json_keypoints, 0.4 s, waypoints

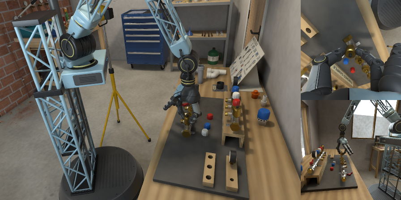R 544 -324 136, 0 0 -100, -50 86 0, 26, tips 0 -27 176, 30 121 160, 0 22 178, -30 121 160. Base. Camera 303 -1137 733, 8 86 -51, 99 -13 -7
{"arm": {"points": [544.5, -324.1, 256.4, 555.9, -344.1, 136.3, 532.7, -304.1, 136.4], "thumb": [0.0, -27.4, 175.9], "index": [30.3, 120.9, 160.5], "middle": [0.0, 22.2, 178.0], "ring": [-30.3, 121.2, 160.1]}, "base": [0.0, 0.0, 0.000]}

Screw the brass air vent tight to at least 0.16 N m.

{"arm": {"points": [545.4, -324.0, 257.0, 542.2, -338.7, 137.0, 548.7, -308.8, 137.0], "thumb": [0.0, -13.0, 171.3], "index": [30.3, 106.8, 170.2], "middle": [0.0, 2.6, 170.2], "ring": [-30.3, 109.0, 169.4]}}
